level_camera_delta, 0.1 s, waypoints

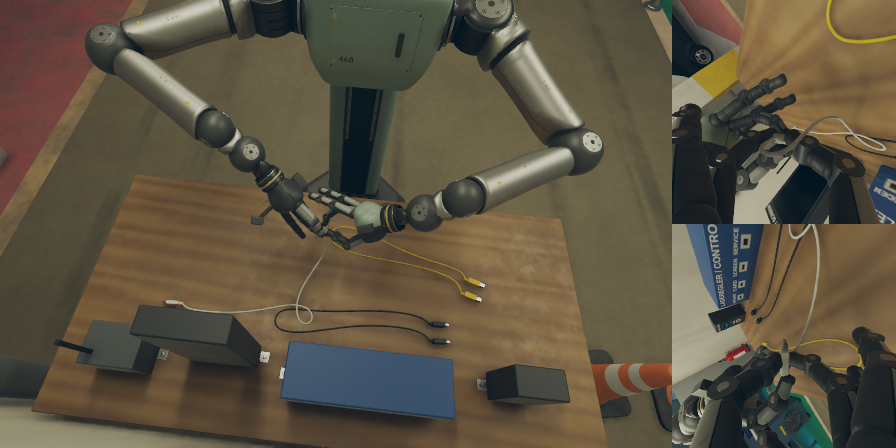R -24 763 383, 64 61 -47, -36 78 51, 2, tips 0 -9 143, 23 78 145, 0 10 145, -23 78 145. L 2 766 390, -83 54 11, 31 62 -72, 6, tips 0 10 141, 23 -89 140, 0 -14 145, -23 -89 140. Base. Camera 1724, 2 88 47, 100 -2 0

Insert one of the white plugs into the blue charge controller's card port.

R501500503500499501498t500530481i500501500m500452458r500501500 L500500500500500500494t500473483i500502502m500547463r500502502 B500500500
